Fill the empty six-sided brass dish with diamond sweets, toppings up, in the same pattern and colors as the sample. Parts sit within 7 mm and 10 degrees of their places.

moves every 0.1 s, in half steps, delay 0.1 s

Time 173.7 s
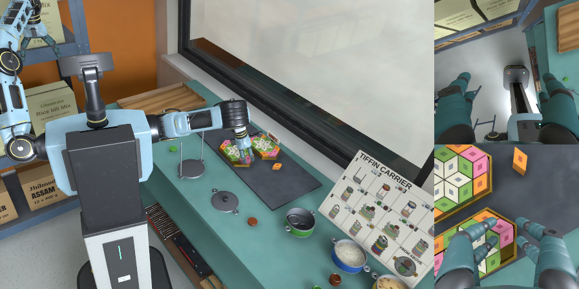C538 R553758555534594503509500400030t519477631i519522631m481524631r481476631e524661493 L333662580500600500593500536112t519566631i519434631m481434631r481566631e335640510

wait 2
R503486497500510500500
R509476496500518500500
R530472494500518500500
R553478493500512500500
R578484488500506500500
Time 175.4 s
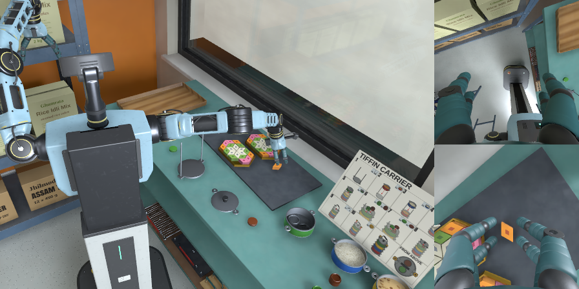C538 R591755552533594499497500400031t519476631i519524631m481524631r481476631e530670498 L333662580500600500593500536112t519566631i519434631m481434631r481566631e335640510

hold
hold
hold
R500514498
R500528498
R500538498
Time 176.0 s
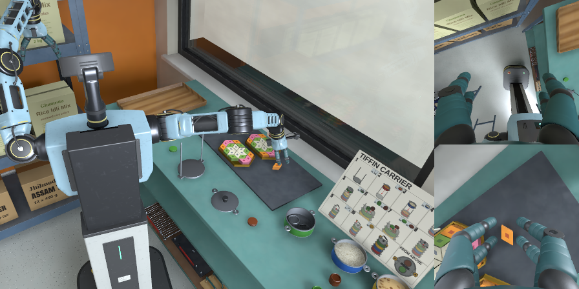C538 R592755551534594499497500400031t519476631i519524631m481524631r481476631e530670498 L333662580500600500593500536112t519566631i519434631m481434631r481566631e335640510

R498534498
R498524498
R498516498t500506500i500495500m500494500r500506500
R498510498t500502500i500498500m500498500r500502500
R500506498t500505498i500493498m500493498r500508498
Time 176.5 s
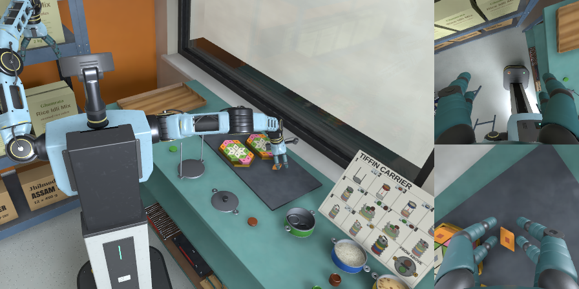C538 R592761552534594499497500400029t519477631i519523631m481523631r481477631e531672500 L333662580500600500593500536112t519566631i519434631m481434631r481566631e335640510

Rt500506500i500496500m500495500r500505500
Rt500505500
Ri500498501m500502500r500499500
Rt500503500i500497501m500502500
Ri500496500
